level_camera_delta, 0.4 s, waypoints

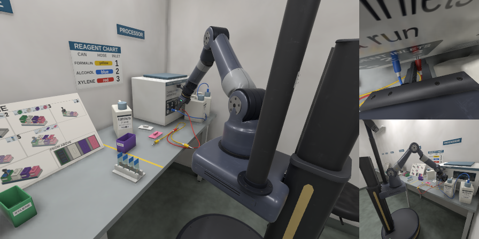R 12 335 1132, -33 86 39, 47 -21 86, 15. Base. Camera 447, 2 35 94, 100 -5 0

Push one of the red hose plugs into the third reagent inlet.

R482503510500499500485
